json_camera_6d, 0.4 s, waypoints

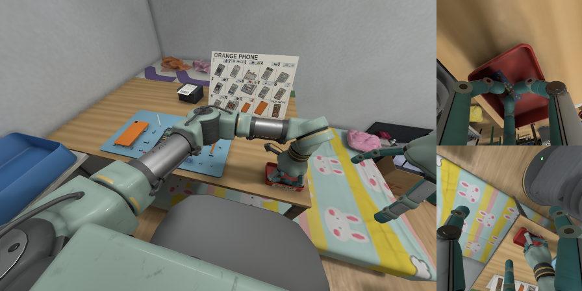R 376 95 320, 0 66 75, -97 -19 17, 142, tips 0 -82 147, 71 41 147, -71 41 147. L 235 127 545, 0 67 75, 22 -73 65, 18, tips 0 17 133, 15 -8 132, -15 -8 132. Base. Camera 501, 0 -66 -75
{"right": {"position": [0.376, 0.095, 0.320], "rotation": [-0.261, 0.722, -0.641, -0.965, -0.194, 0.175], "gripper": 0.142, "thumb": [0.000, -0.082, 0.147], "index": [0.071, 0.041, 0.147], "middle": [-0.071, 0.041, 0.147]}, "left": {"position": [0.235, 0.127, 0.545], "rotation": [-0.977, -0.164, 0.140, 0.215, -0.728, 0.651], "gripper": 0.018, "thumb": [0.000, 0.017, 0.133], "index": [0.015, -0.008, 0.132], "middle": [-0.015, -0.008, 0.132]}, "base": [0.000, 0.000, 0.000]}

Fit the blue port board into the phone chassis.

{"right": {"position": [0.376, 0.095, 0.320], "rotation": [-0.261, 0.721, -0.641, -0.965, -0.193, 0.175], "gripper": 0.142, "thumb": [0.000, -0.082, 0.147], "index": [0.071, 0.041, 0.147], "middle": [-0.071, 0.041, 0.147]}, "left": {"position": [0.235, 0.108, 0.523], "rotation": [-0.977, -0.164, 0.140, 0.215, -0.728, 0.651], "gripper": 0.018, "thumb": [0.000, 0.017, 0.133], "index": [0.014, -0.008, 0.133], "middle": [-0.014, -0.008, 0.132]}, "base": [0.000, 0.000, 0.000]}
